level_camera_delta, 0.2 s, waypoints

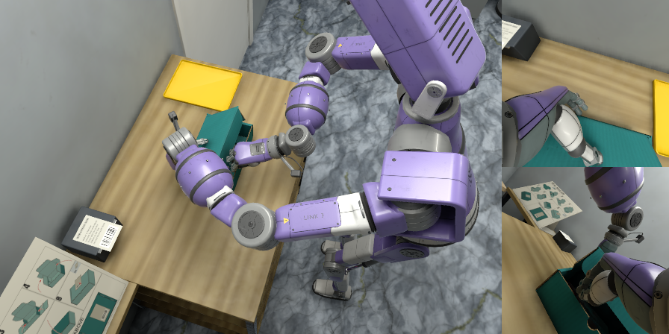R -65 1043 561, -47 87 14, -87 -45 -19, 0, tips 16 44 124, 24 50 125, 5 43 121, -10 41 61. L -191 1035 612, 42 71 57, 76 -62 20, 78, tips 16 3 124, 24 -92 125, 6 -89 125, -10 -40 66. Base. Camera 1994, -1 88 47, 100 2 0

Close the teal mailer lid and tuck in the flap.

R496500503500501500500t504531482i494484492m500492494r500500498 L501505503499506506484t493492500i500500500m500500500r500500500 B500500500
